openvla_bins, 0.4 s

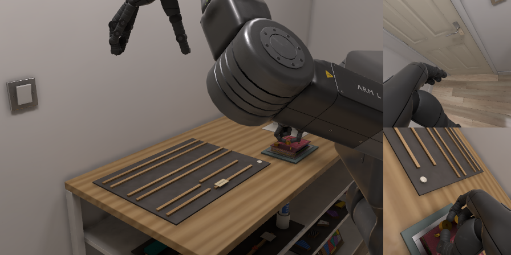R 364 60 1518, 1 95 32, -99 -4 15, 7, tips 18 31 106, 18 61 108, 7 45 63, -10 43 56, -22 42 51. L -70 -143 710, 0 94 35, 100 3 -8, 96, tips 15 12 123, 21 -106 124, 4 -106 125, -13 -107 122, -28 -104 102. Base. Camera 646, 0 -94 -35

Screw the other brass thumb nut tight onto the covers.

137 128 135 128 128 128 0 128 128 128 128 128 128 128 128 128 128 128 128 128 128 128 128 128 128 128 128 128 255 128 128 128 128 128 128 128 128 128 128 128 128 128 128 128 128 128 128
